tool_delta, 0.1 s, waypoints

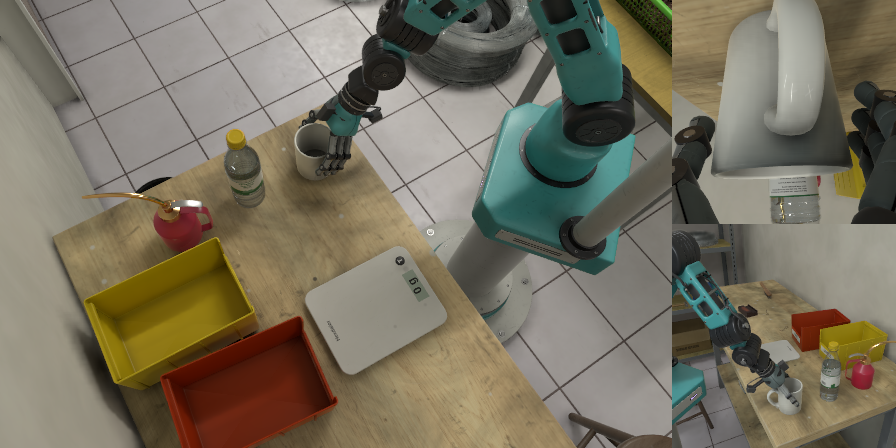R -9 916 560, -50 83 -26, 44 -1 -90, 94, tips 0 -56 122, 19 51 123, 0 53 123, -19 52 123. Camera 984, 3 92 40, 100 -3 0

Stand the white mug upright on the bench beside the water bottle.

R496500467500500500511t500495500i500508500m500506500r500508500
